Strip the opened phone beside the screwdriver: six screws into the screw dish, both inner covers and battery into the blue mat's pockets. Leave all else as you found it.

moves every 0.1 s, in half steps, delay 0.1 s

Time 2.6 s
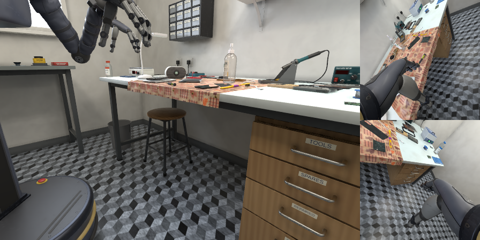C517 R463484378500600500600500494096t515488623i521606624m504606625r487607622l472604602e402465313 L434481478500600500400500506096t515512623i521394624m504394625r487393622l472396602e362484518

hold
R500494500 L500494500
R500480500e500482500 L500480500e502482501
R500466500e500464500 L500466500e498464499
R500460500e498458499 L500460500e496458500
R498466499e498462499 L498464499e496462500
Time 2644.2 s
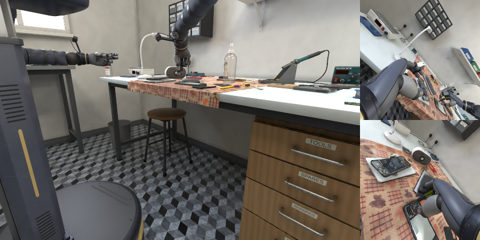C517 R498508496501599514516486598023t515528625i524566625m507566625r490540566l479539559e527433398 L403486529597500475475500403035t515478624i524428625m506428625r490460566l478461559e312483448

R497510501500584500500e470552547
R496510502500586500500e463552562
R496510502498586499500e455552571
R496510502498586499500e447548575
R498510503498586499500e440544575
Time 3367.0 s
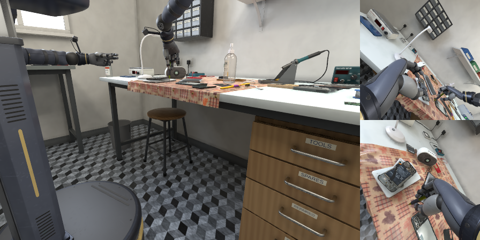C517 R485502505506600496517503598013t515533624i524561626m507561625r490540566l478539560e521418424 L403486529597500475475500403035t515478624i524428625m506428625r490460566l478461559e312483448

hold
Ri500493499m500495500
Rt500501500i500497499m500499500
Rt501506498i499497499m500498499r500501499l500500499
Rt501511497i499496499m499496498r500500497l500500497
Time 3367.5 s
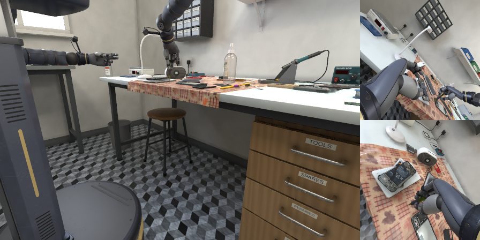C517 R485502505506600496517503598007t515535625i524556626m507557626r490540566l478539560e521418424 L403486529597500475475500403035t515478624i524428625m506428625r490460566l478461559e312483448

Rt502513496i498494498m499495497l501500497
Rt501511496r500500497
Rt501511496i498492497m500494497r500500497l501501498
Rm500495498l501501498
Rr500500497l500500498
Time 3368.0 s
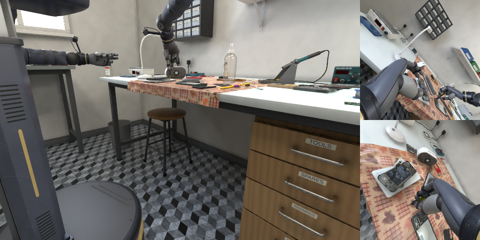C517 R485502505506600496517503598004t515537624i524556626m506556625r490540561l479540556e521418424 L403486529597500475475500403035t515478624i524428625m506428625r490460566l478461559e312483448

Rr500500497l500500498
hold
R500492496503500499500r500501498l500501498
R501480491511500502500
R501472487515500503500e517496466
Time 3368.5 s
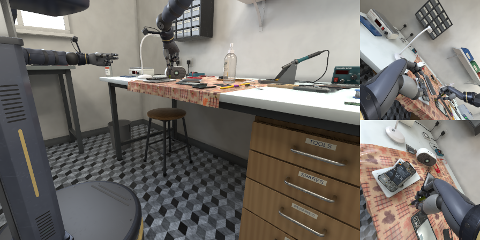C517 R485501504506600498517501598004t515537624i524556626m506556625r490540558l479541553e521418423 L403486529597500475475500403035t515478624i524428625m506428625r490460566l478461559e312483448

R503472485517500504500r499501499l500501498e518498461
R500468488515500503500e513498468 L518500495
R497460493511500502500e510488478 L550504489
R490454501506500502500r500501499 L572504484
R485448509502502501500 L577504480
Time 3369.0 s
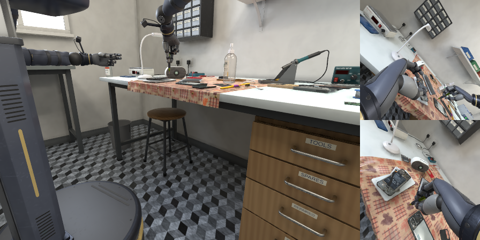C517 R484491502503599511518488598004t515537624i524556626m506556625r490541557l478542551e526416414 L411487528597500475475500403035t515478624i524428625m506428625r490460566l478461559e314484449

R469454515 L577506480
R452468524 L576506482
R441482529e477490554 L576506482500502500500
R440488530e470494557 L576506482e531508525
R437490531e468500558 L576504482e531506525
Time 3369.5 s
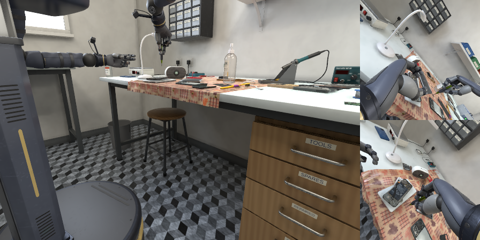C517 R473482508503599511518488598004t515537624i524556626m506556625r490542556l478542551e522412422 L432488522597500474474500403035t515478624i524428625m506428625r490460566l478461559e324489453

R436492530e464502555 L574506481e536508521
R452494524 L557504485e531506515
R477498509 L526500493e513502509
L504500498e500500504
R501498498 Le498500503
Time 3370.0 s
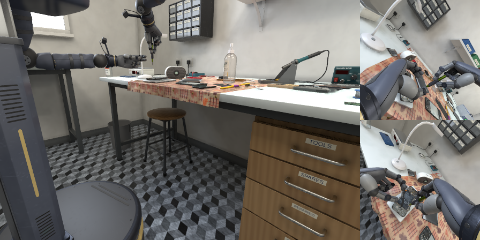C517 R461481514503599511519488598004t515537624i524556626m506556625r490542556l478542551e515412434 L446489519597500475475500403035t515478624i524428625m506428625r490460566l478461559e332490457

hold
L500500500
hold
hold
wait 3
L512500496t500499500i500501500m500501500
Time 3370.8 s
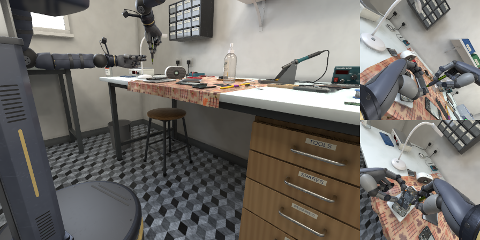C517 R461480514503599511518488598004t515537624i524556626m506556625r490542556l478542551e515412434 L446489519597500474474500403035t515478624i524428625m506428625r490460566l478461559e332490458

L524500492t500494499i500503499m500503499r500500499l501499499
L530500491t500499500i500501500m500501500r500500501l501499500
L530500491t500495499i500502500m500503499r500500499l500500499
L530500491t500501500i500499500m500500501r500500501l500500501
L527500491t500495500i500502500m500502500r500500499l500500499
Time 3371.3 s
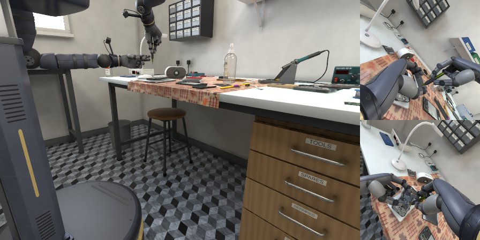C517 R461480514503599511518488598004t515537624i524556626m506556625r490542556l478542551e515412434 L453489517597500475475500403029t516474624i524430625m506431625r490460565l479461559e335491459

L528500490t500500501i500501500m501500500r500500501l500500501
L527498491t500495499i500503500m500503499r500499499l500500499
L518500495t499504500i500500501m500499500r500500501l500500501
Li500499500
hold
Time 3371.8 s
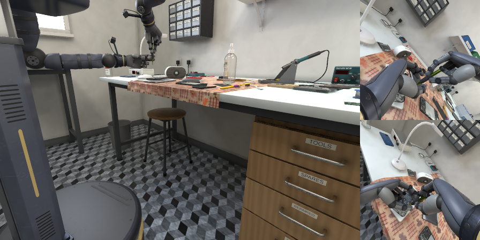C517 R461480514503599511518488598004t515537624i524556626m506556625r490542556l478542551e515412434 L459489515597500474474500403026t515473624i524431626m506432625r490460566l479461559e339491462

Lt500502501
hold
Ri498492497m500496499r500501499
Lt500496500i500503500m500504500
Lt500494500
Lt500494500i500504500m500504500
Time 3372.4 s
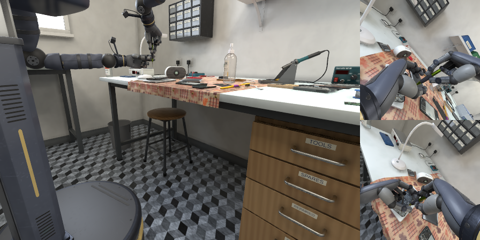C517 R461480514503599511518488598004t515537624i524556626m506556625r490543556l478542551e515412434 L459489515597500474474500403030t515475625i524431625m506431625r490460566l479461560e339491462

Lt500495500i500504500m500504500
Lt500495499i500504500m500504500
Lt500495500i500504500m500504500
Lt500496500i500504500m500505500
Lt500497500i500504500m500505500
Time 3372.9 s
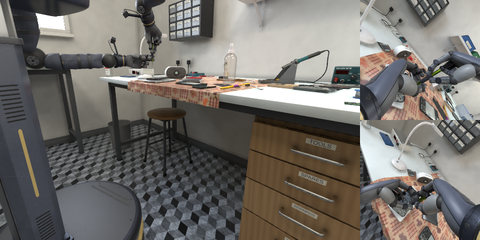C517 R461480514503599511518488598004t515537624i524556626m506556625r490543555l478542550e515412434 L459489515597500474474500403015t515467624i524437625m506438625r490460566l479461560e339491462

Lt500495500i500504500m500505500
Lt500501500i500504500m500505500
Lt500498499i500501500m500501500
Lt501492497i499502499m500502498r500499498l500500499
Lt501486495i499504498m500503497r500500497l501500497
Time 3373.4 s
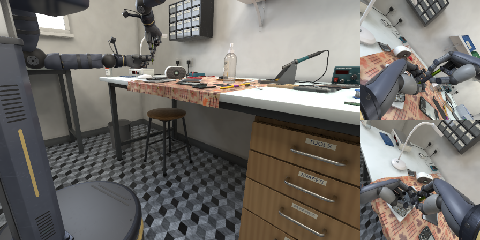C517 R461480514503599511518488598004t514537624i524556626m506556625r490543555l478542550e515412434 L459489515597500475475500403010t515467625i524441626m506443626r490460566l479461560e339491462

Lt501486496i499505498m500505497
Lt501488496i499506498r500500497l501499497
Lr500500497l501500498
Lr500500497l500500498
Lr500500497l500500498
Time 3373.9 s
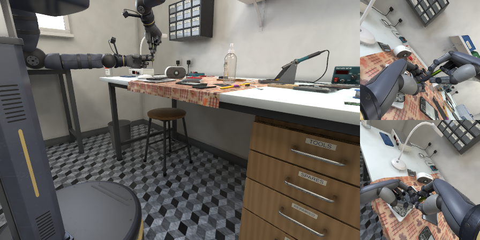C517 R461480514503599511518488598004t514537624i524556626m506556625r490543555l478542550e515412434 L459489515597500474474500403007t515464624i524441625m507443625r490460562l479460556e339491462

hold
Rt501509498i499494498m500497499 Lr500500497l500499498
Rt500503499i500498499m500499499
Rt500499500i500501500m500501500
Rt500498500i500502500m500502500 Lr499499499l500499498
